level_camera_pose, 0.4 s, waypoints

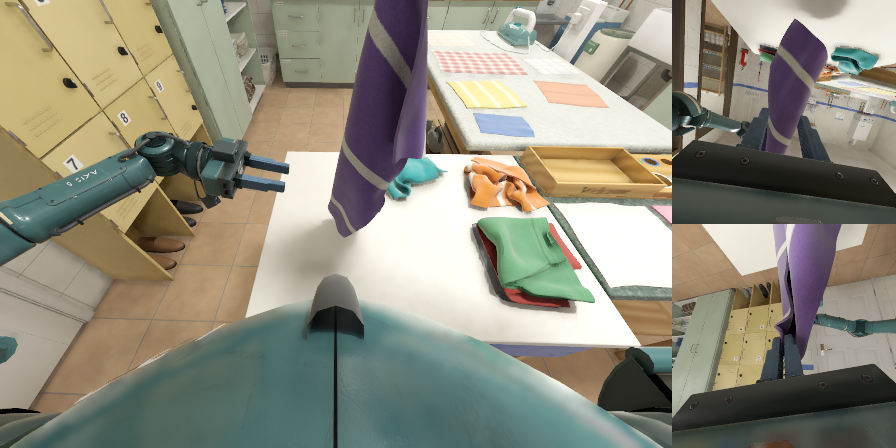R 79 15 364, -65 71 26, -16 20 -97, 4. L -104 307 356, 98 22 -4, 4 0 100, 40. Base. Head 0 52. Camera 1333, 0 78 62, 100 0 0
R520504341435571526484520403004 L474577339598522496504500600040 B500500500 E500500

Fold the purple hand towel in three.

R519504340451580535470522407000 L474577339598521496504500600040
